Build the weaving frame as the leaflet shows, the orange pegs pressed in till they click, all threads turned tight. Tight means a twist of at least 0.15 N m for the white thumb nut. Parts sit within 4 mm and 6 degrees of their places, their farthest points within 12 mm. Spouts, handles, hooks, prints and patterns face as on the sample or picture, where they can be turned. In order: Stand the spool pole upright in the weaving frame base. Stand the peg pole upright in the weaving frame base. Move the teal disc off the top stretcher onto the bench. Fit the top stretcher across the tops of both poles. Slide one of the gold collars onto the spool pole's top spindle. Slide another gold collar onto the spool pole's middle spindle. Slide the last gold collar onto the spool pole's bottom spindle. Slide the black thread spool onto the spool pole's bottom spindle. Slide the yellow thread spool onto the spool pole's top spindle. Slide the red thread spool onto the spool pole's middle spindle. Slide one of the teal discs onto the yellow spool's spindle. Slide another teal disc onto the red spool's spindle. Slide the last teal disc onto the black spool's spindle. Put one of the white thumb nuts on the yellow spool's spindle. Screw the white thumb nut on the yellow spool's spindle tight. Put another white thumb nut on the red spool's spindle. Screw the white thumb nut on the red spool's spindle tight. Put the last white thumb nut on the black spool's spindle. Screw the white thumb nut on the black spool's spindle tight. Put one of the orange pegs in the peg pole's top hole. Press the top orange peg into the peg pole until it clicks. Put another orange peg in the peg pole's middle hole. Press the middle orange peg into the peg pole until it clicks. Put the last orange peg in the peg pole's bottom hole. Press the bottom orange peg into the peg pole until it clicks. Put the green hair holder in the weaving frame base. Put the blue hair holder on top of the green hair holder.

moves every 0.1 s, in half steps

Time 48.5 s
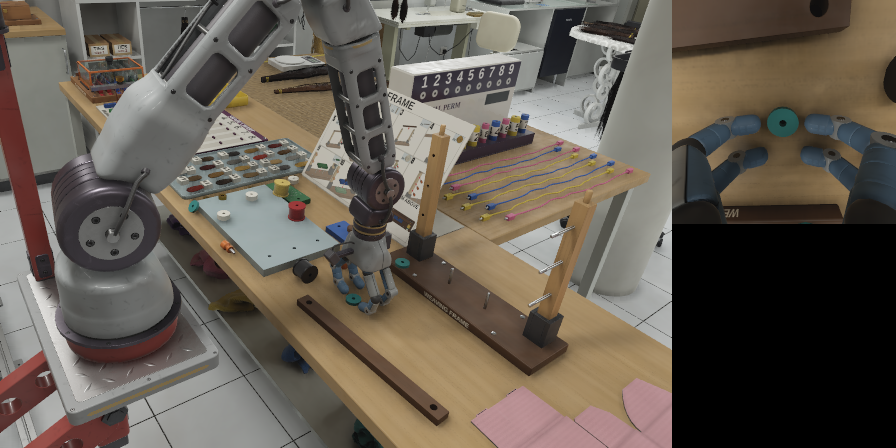C530 R524661455500600500441500581035t518473630i518524628m482521628r482478628e491511439

Rt500499501i500504503m500507503r500493503
Rt500493502i500512505
Rt500492503i500514506m500516507
Ri500506502
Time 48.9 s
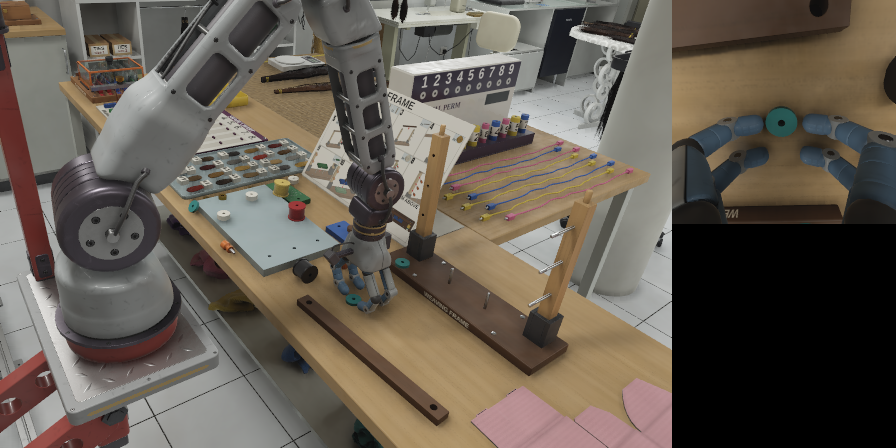C530 R524661455500600500441500581038t518472630i518527630m482525630r482475630e491511439

Ri500503501m500504501r500496501
Rm500503501
hold
Ri500502501m500503501r500497501
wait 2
R500500500t500500501
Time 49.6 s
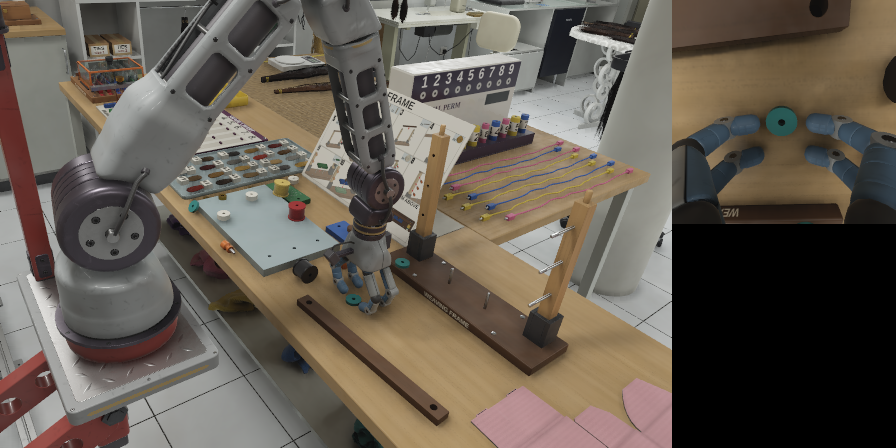C530 R524661455500600500441500581043t518470631i518529630m482529630r482471631e491511438

R500494500
R500480500t500501500
R500468500i500499500m500499500r500501500
R500462500t500501499
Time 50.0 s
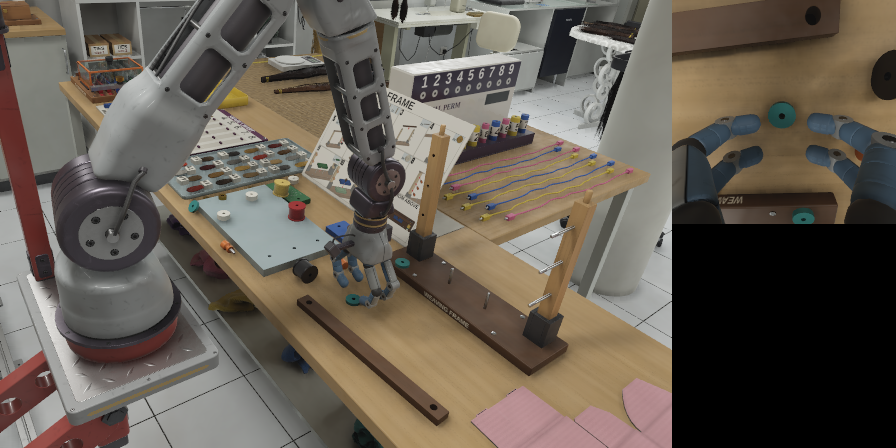C530 R524656455500600500441500581043t518471631i518530631m482530631r482470631e489508437

R500464500r500502499
R500474500
R500486500
hold
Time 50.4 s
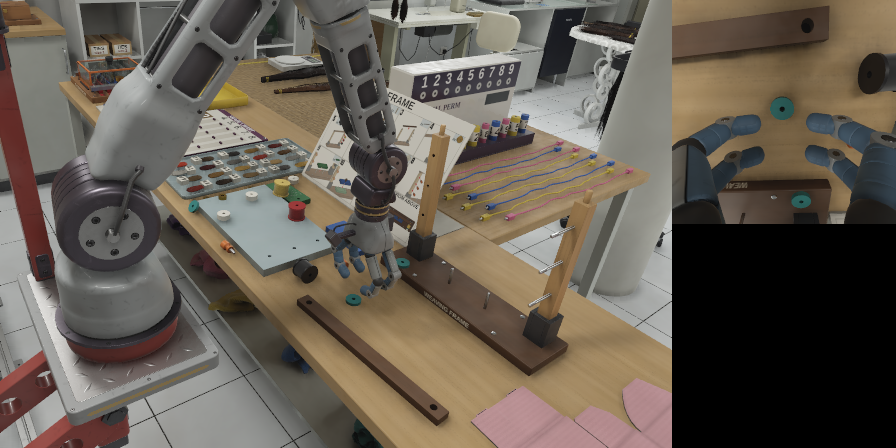C530 R524651455500600500441500581042t518471631i518529631m482529631r482471630e485505435

hold
hold
Rt500499502i500501502m500501502r500498503
Rt500490509i500511510m500511510r500489511
Rt500476515i500527515m500527515r500472516
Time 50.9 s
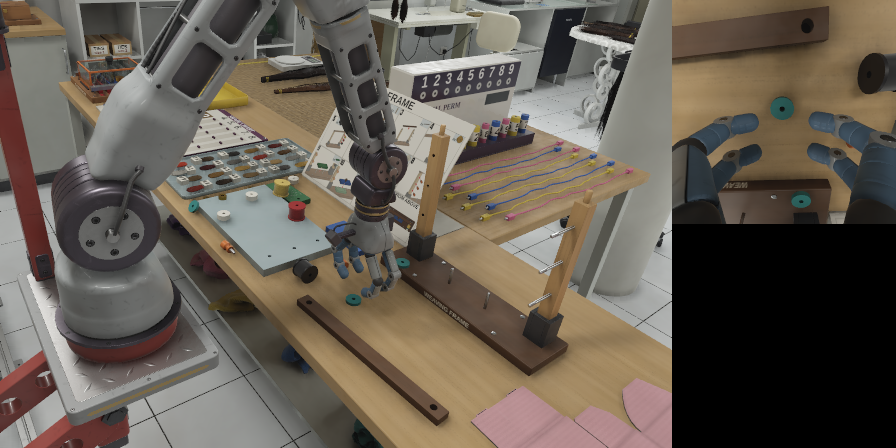C530 R524651455500600500441500581055t518465637i518536638m482536638r482464638e484505435

Rt500465513i500534513m500534513r500466513
Rt500469507i500529506m500528506r500471506
Rt500480501i500520500m500520500r500481500
Rt500490499i500510499m500510499r500490499
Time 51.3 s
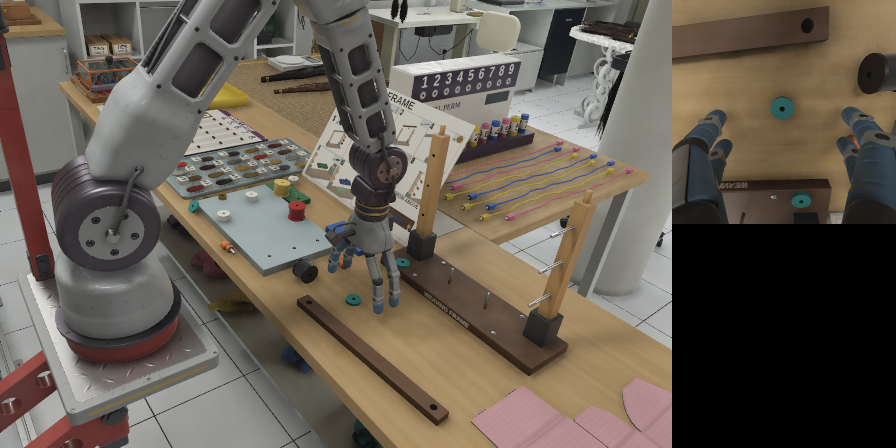C530 R524651455500600500441500581126t518429647i518572647m482572647r482429647e484505435

hold
hold
R498496499500506500500t500503500i500498500m500498500r500501500
R496490494500514500500t500510500i500494500m500494500r500505500
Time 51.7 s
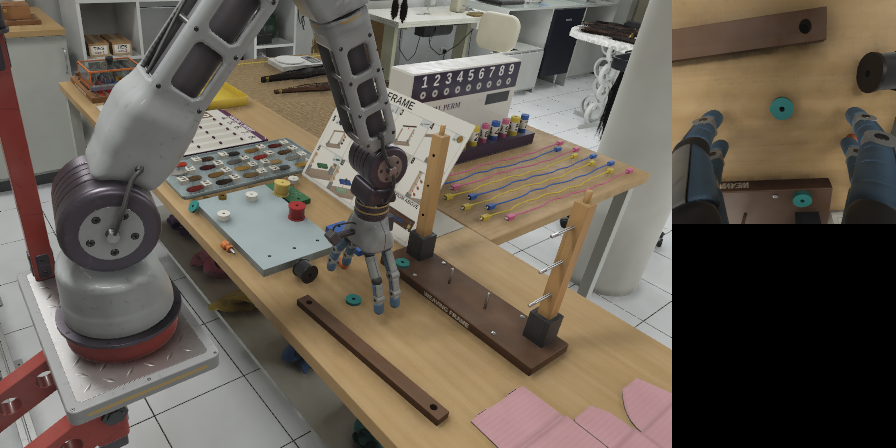C530 R524651455500600500443500582126t518428647i518573646m482573646r482427647e484505435

R489480485503530499500t500512500i500491500m500492500r500508500
R484472476503546497500t500510499i500490500m500490500r500510500
R480468470502558494500t500507500i500490500m500490500r500510500
R478470469502564496500t500505500i500490500m500489500r500511500
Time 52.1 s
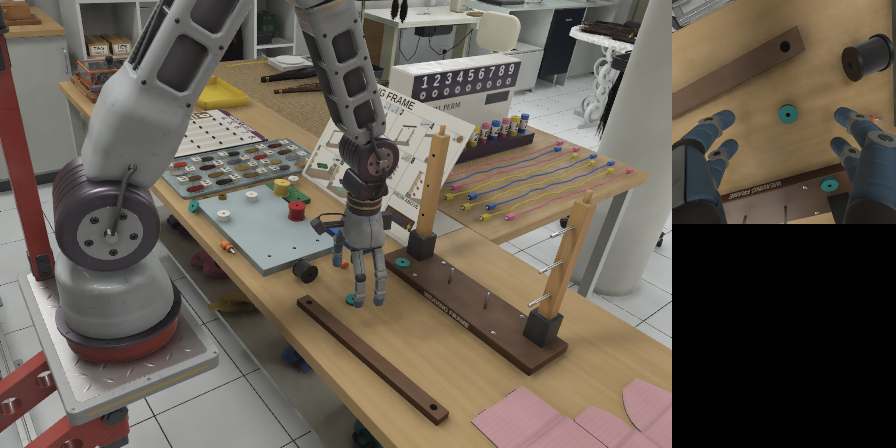C530 R520645450503600501476500597103t518441647i518560647m482560647r482439647e478500430

R476474469503566499500t500504500i500490500m500489500r500511500
R477482467504566500500t500505500i500489500m500489500r500511500
R477488467502566501500t500506500i500489500m500489500r500511500
R477494467501566503500t500507500i500488500m500489500r500511500
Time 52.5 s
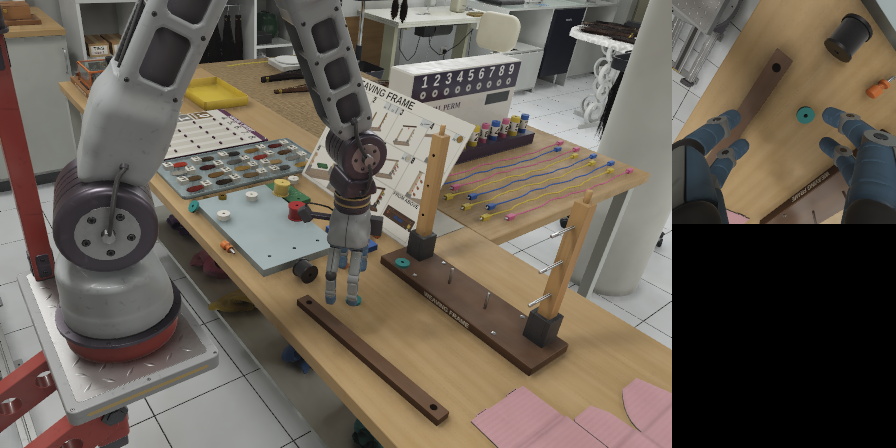C530 R515641443504600501525498597083t518448647i518547647m482547647r482452647e471496425

R478502469501566503500t500507500i500488500m500489500r500512500
R480508470500566504500t500508500i500488500m500488500r500512500
R481512473500562506500t500508500i500488500m500488500r500512500
R483512473498554506500t500509500i500495500m500494500r500506500
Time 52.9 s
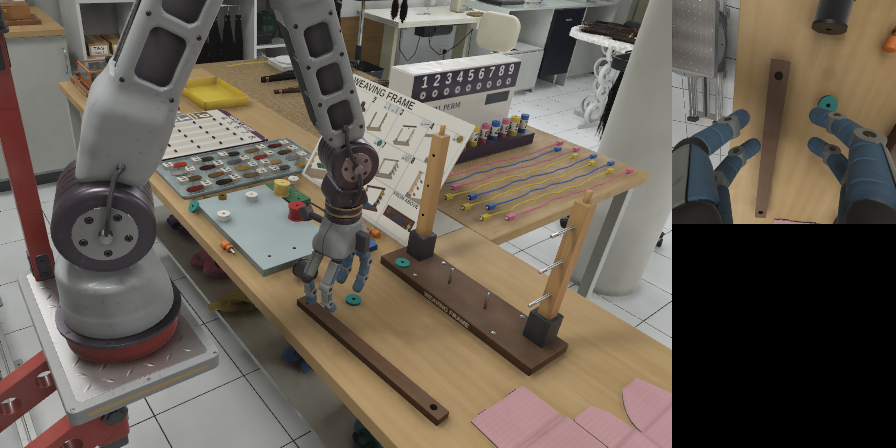C530 R511643436501600501567499574060t518458647i518533647m482533647r482466647e471495422

R488510482498536504500t500508500i500495500m500495500r500505500
R493508491499520502500t500509500i500497500m500496500r500504500
Rt500505500i500497500m500497500
Rt500505500
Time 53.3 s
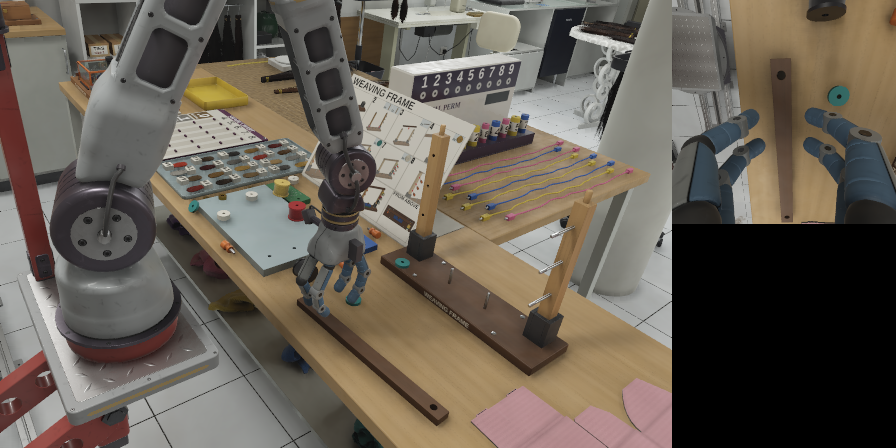C530 R509644434500600500576500565047t518467647i518530647m482530647r482470647e472495422

R500500500500500500500t500504499i500495499m500495499r500505499
Rt500512497i500484496m500484496r500517496
Rt500502500i500501500m500501500r500499500
R501508498i500504501m500505501r500495501
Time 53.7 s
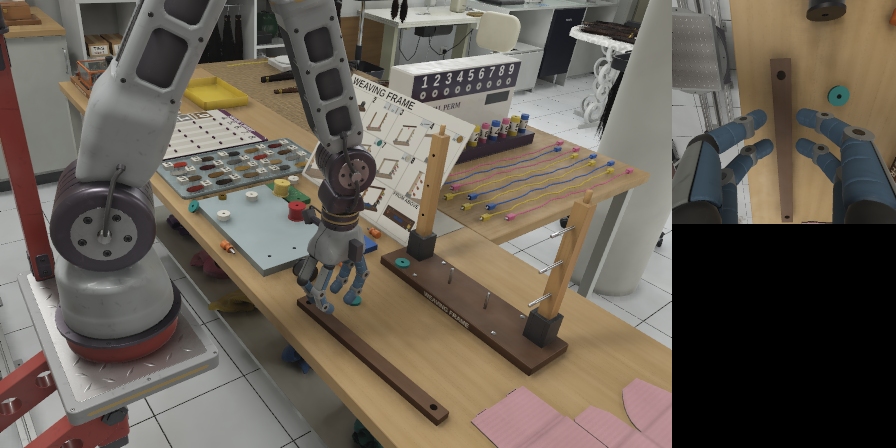C530 R509644434500600500576500565034t518474646i518523645m482523645r482477646e472495422

R501520498i500508502
R499536497
R500546496
R501544498501498498500
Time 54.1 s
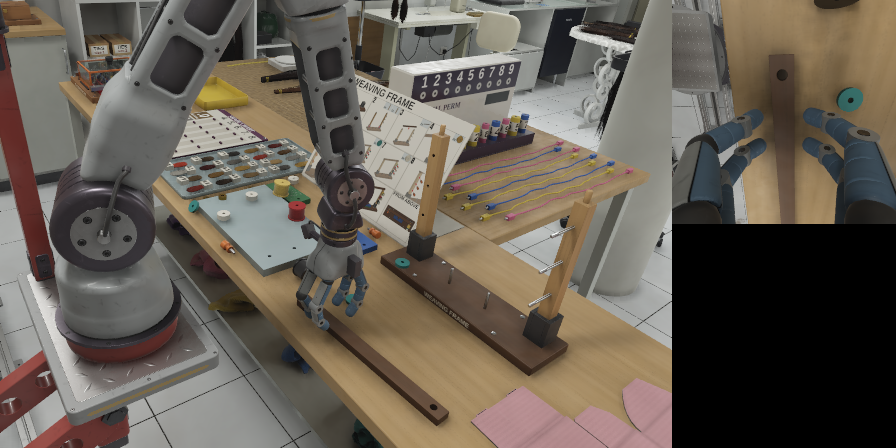C530 R509652434500600500576500565041t518471647i518529647m482529646r482471647e479499424

R500534500
R498520499
R500510500
R500504500
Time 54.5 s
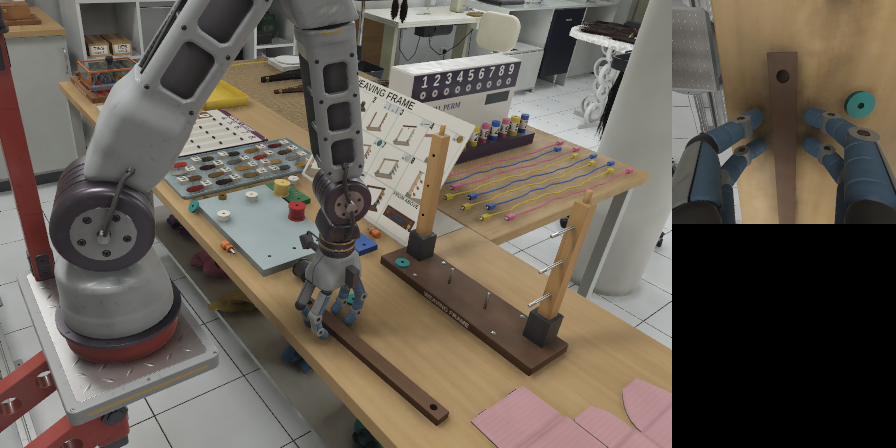C530 R509656434500600500576500565042t518471647i518529647m482529646r482471647e484502425

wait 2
Rt500502500i500498500m500498500r500502500
Rt500505500i500495500m500495500r500505500
Rt500505500r500505500
Rt500505500i500495500m500495500r500505500
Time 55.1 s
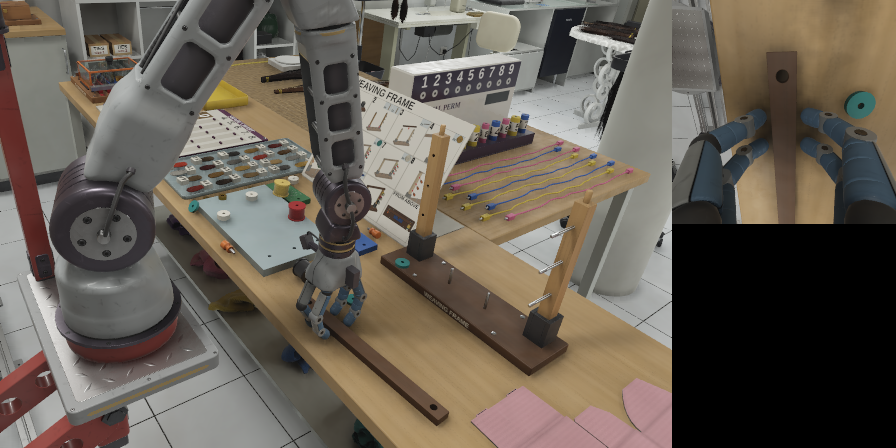C530 R509656434500600500576500565034t518475647i518525647m482525646r482475647e485502425

Rt500505500i500495500m500495500r500505500
Rt500505500i500495500m500495500r500505500
Rt500505500i500495500m500495500r500505500
Rt500505500i500495500m500495500r500505500
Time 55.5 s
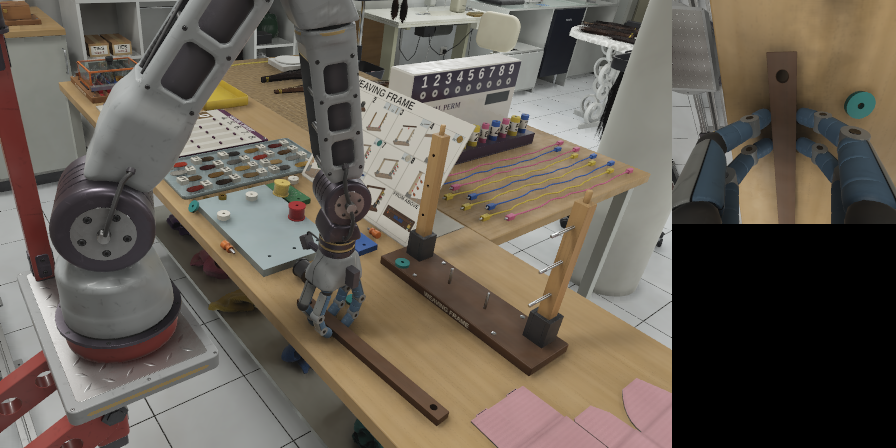C530 R509656434500600500576500565023t518481647i518520647m482520647r482480647e485502425

Rt500501500i500498500m500499500r500501500
Rt500516493i500477490m500478490r500522490
Rt500530484i500459475m500459476r500541476
Rt500539475i500449461m500450462r500551462
Rt500537476r500549463
hold
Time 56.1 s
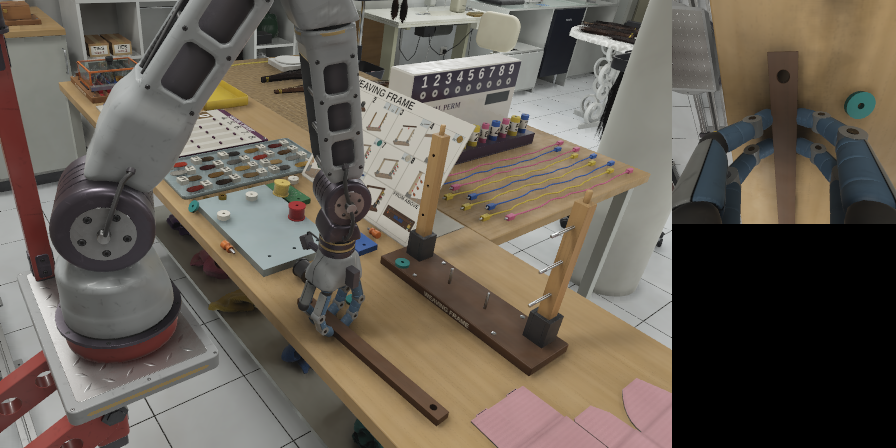C530 R509656434500600500576500565019t518484646i518518646m482518646r482483646e485502425

hold
R500498500r500548464
R500494500
R500484500
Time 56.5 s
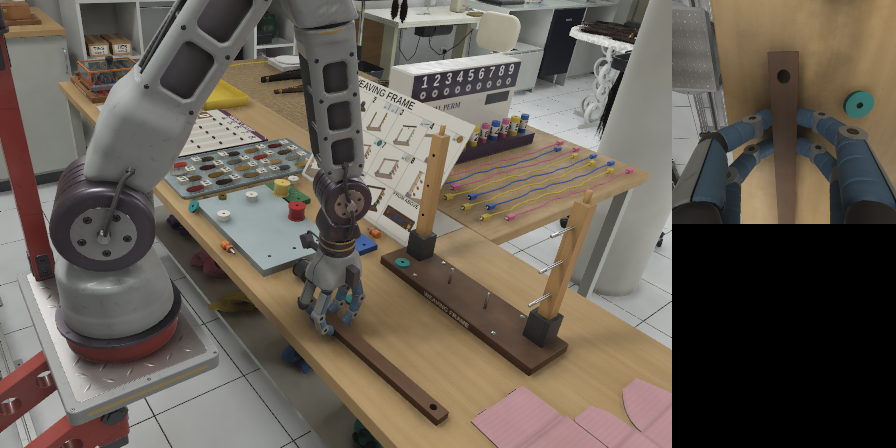C530 R509655434500600500576500565019t518484645i518518646m482518646r482483645e484502425

R500470500
R503448503
R510428508
R523412518500500496500
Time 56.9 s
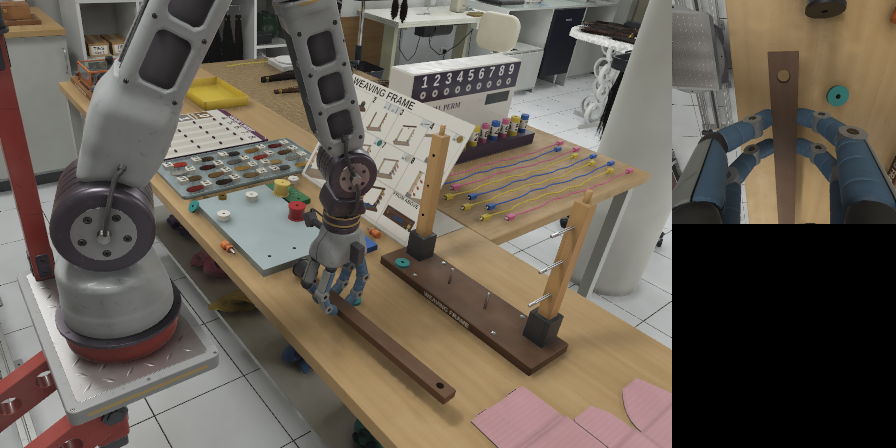C530 R511643435501600500576499565019t519484645i518518646m482518646r482483645e474496422

R536404528501500492500
R546400536503500493500
R553400544503502493500
R556402547502502494500
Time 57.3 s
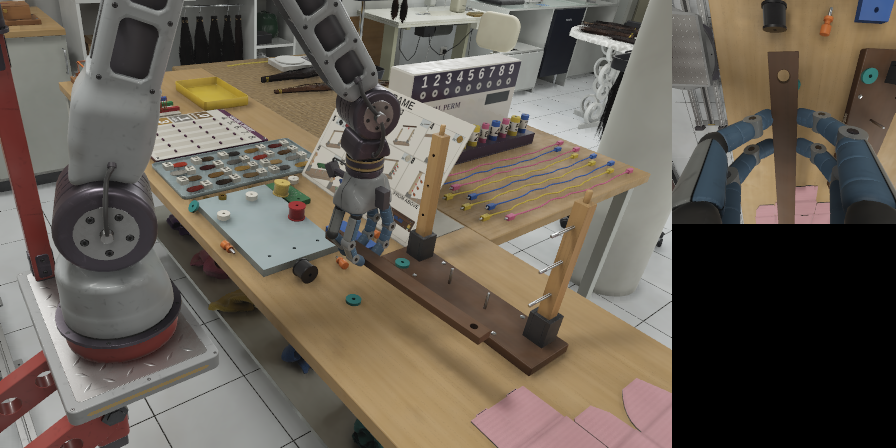C530 R521622443507600502576494565018t519484645i518518646m482518646r482483645e458490418

R556402547502502496500
R560404548
R562406549502502501500
R564410550501504503500
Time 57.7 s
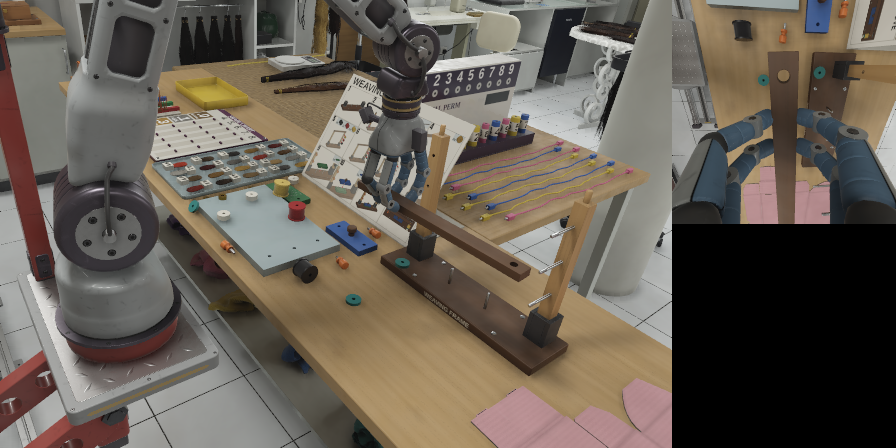C530 R535601454507600503577493563018t519484645i518518646m482518646r482483645e456489419

R566410551498504504500
R569414554498504504500
R569418554498504506500
R565426553498504506500
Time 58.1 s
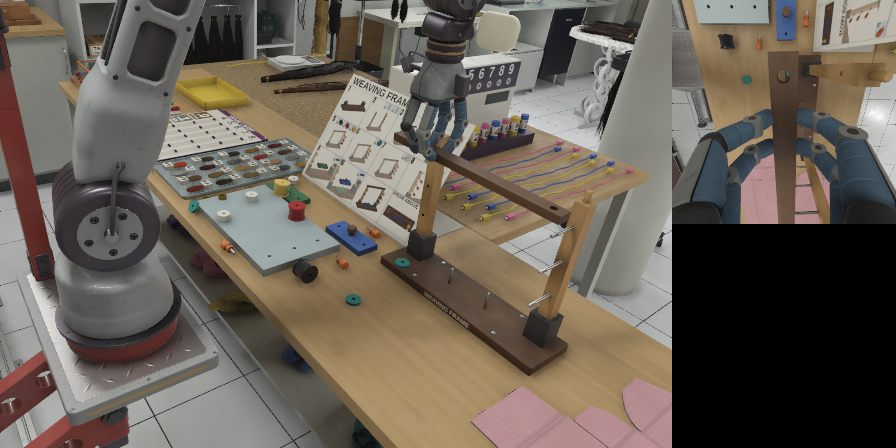C530 R549583465503600501579497561018t519484645i518518646m482518646r482483645e464493424

R558438548498504506500
R541458532
R523478518499502502500
R508490507
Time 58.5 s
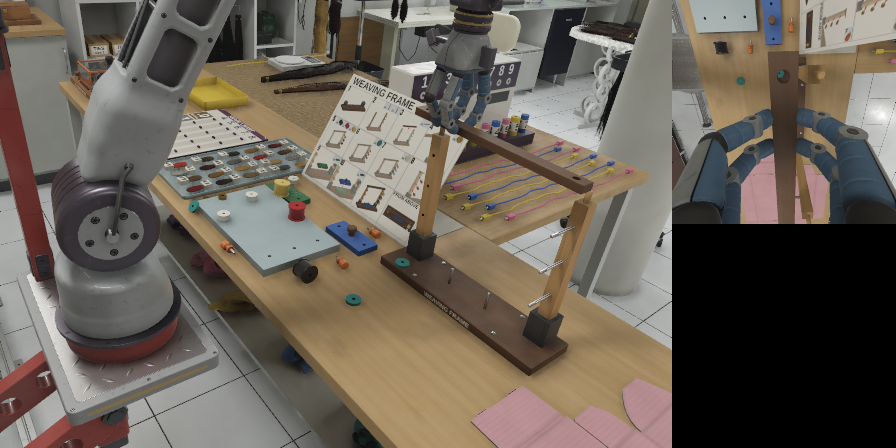C530 R557575472500600500581500559018t519484645i518518646m482518646r482483645e473497429

hold
hold
R506500502
R510502506499500497500
R519506512
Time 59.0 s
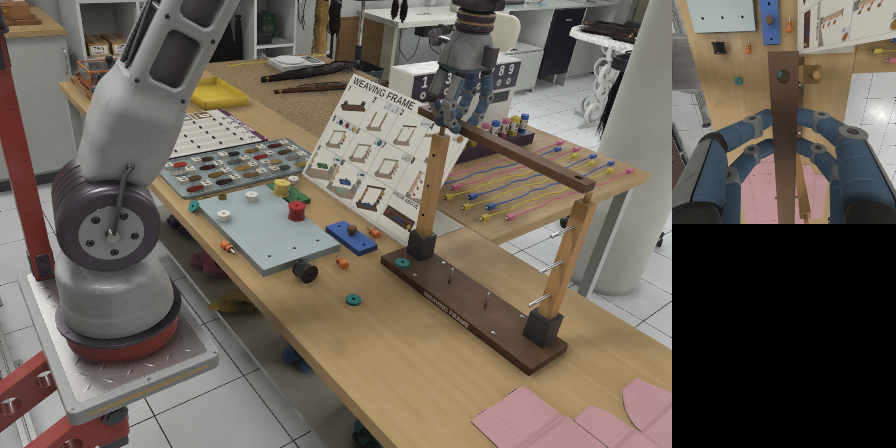C530 R558575472501600500581499559018t519484645i518518646m482518646r482483645e474498430

R525506517499498497500
R529508518
R525506517499498497500
R521506513
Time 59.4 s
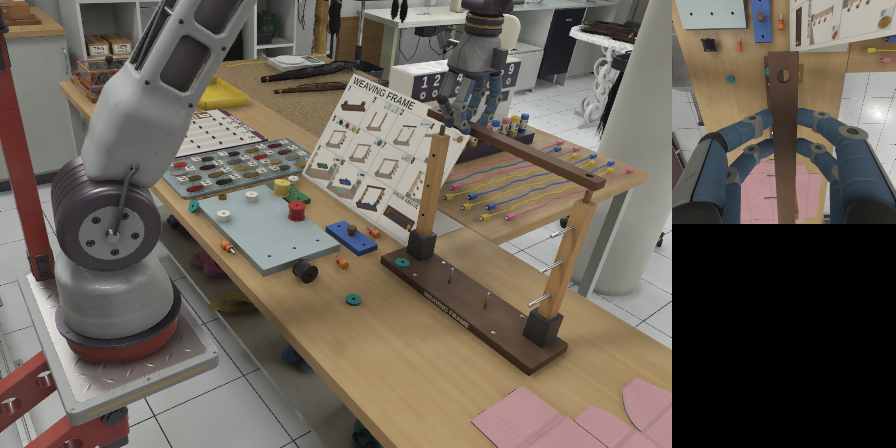C530 R564577476502600500580499560018t519484645i518518646m482518646r482483645e479501433

R516502509
hold
R502500501
hold
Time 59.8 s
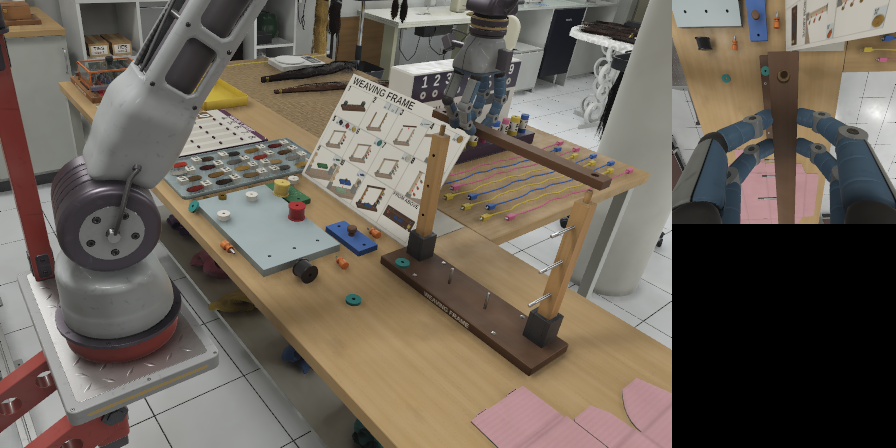C530 R566577477502600500580498560018t519484645i518518646m482518646r482483645e481502434

hold
R500502500
R500504500
R500508500500498500500
R500510500
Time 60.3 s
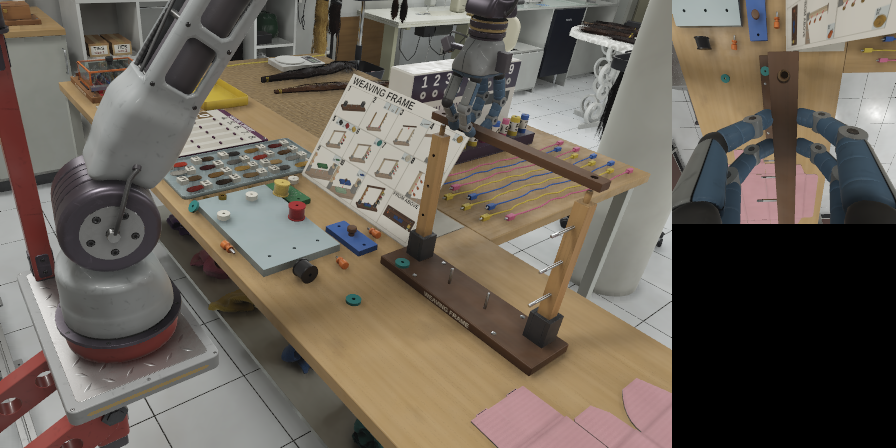C530 R566579477502600500579498561018t519484645i518518646m482518646r482483645e481502434

R502514501
R502516501
R500520500
R500522500498500499500t500535478i500449461
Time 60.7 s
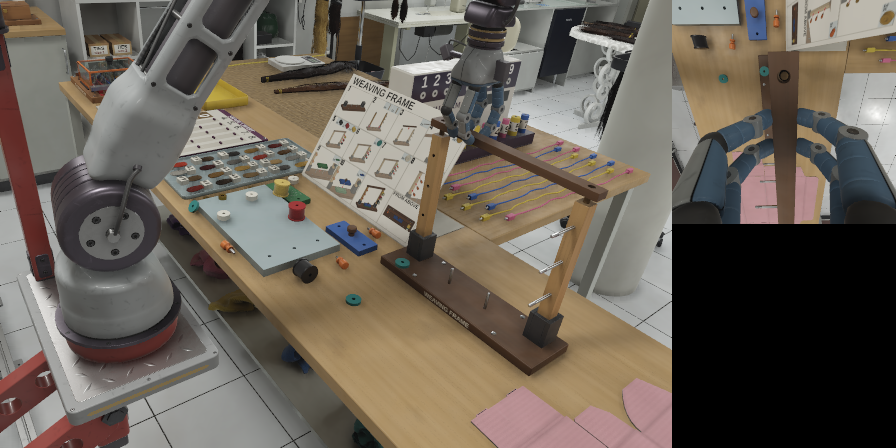C530 R566582477502600500579498561018t519484645i518518646m482518646r482483645e482503434

R500524500
R500524500
R500522500
R500526500
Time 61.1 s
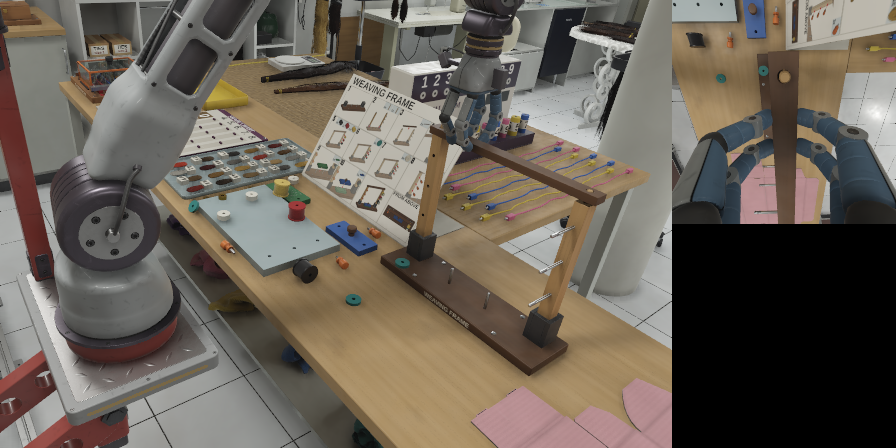C530 R566585477503600499579498561018t519484645i518518646m482518645r482483645e482503435

R500530500t500536477i500450463m500451464
R500534500
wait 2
R501526498
R501518498
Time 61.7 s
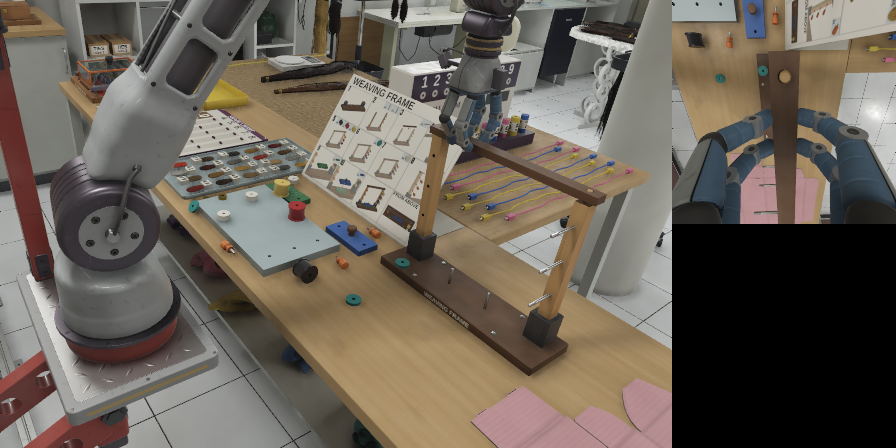C530 R566585477503600500579498561018t519484645i518518646m482518645r482484645e482503434

R501510498
R501504498
R501502498
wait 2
Rt500520491i500470486m500471486r500528486
Rt500500501i500499500m500499500r500501500
Rt500499500i500500501m500500501r500500501
R500504500r500501500
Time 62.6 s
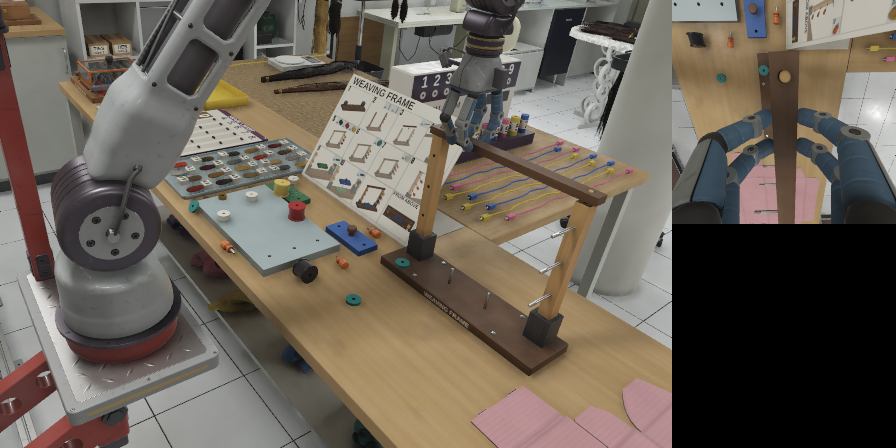C530 R566585477503600499579498561022t519482646i518521647m482520646r482482646e482503434

Rt500500499i500499499m500499499r500500499
Rt500500499i500500499m500500499r500500499
Rt500496500i500504499m500504499r500496500
Rt500490501i500509500m500509500r500490501
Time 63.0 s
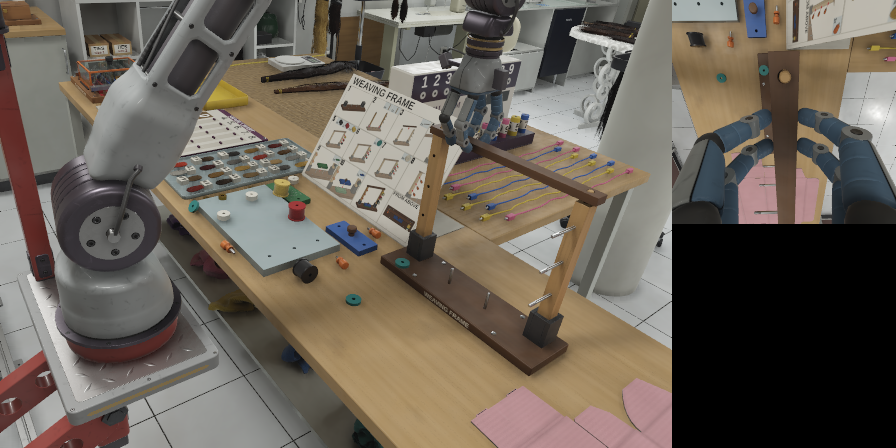C530 R566585477502600499579499561026t519480645i518522646m482522646r482480645e482503435

Rt500489501r500490501
Rt500494501i500505500m500505501r500493501
Ri500501500r500498500
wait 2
R500498500
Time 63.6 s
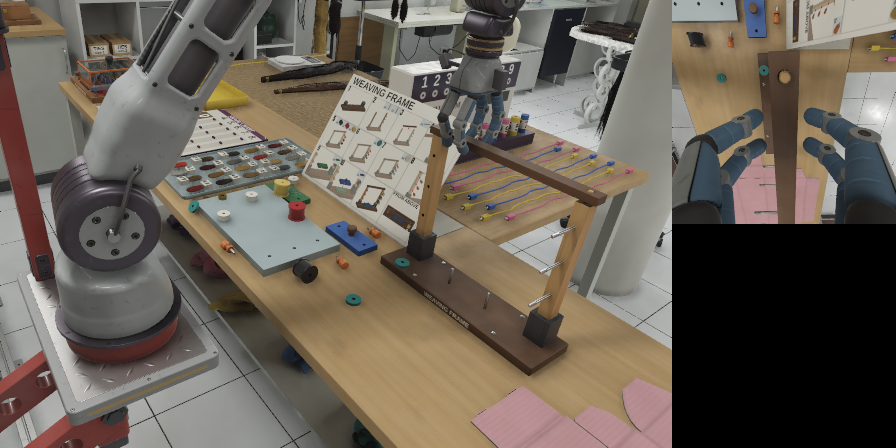C530 R566585477502600499579499561042t519471647i518529646m482529647r482472646e482503435

hold
R500496500
R500492500r500499500
R500482500
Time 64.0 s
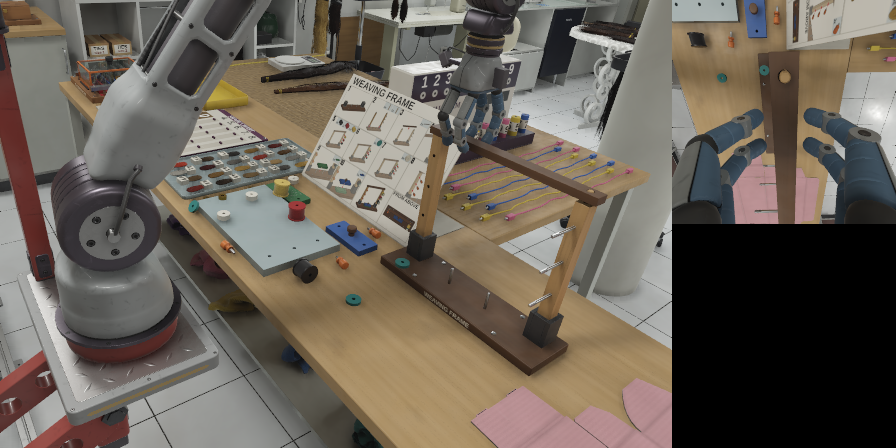C530 R566584477502600499579499561042t519471647i518529646m482529647r482472646e482503434

R496474498
R490470494
R478472485
R462476471
